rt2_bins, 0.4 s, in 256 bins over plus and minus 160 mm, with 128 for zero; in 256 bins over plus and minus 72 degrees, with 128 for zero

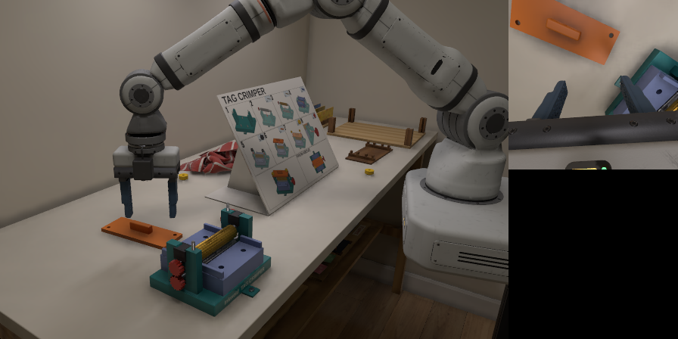R 636 316 88, 0 0 -100, -95 -33 0, 72. Base. Camera 235 951 437, 28 -90 -34, -95 -30 2

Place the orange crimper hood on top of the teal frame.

0 156 103 119 127 129 100 89 128 128 128
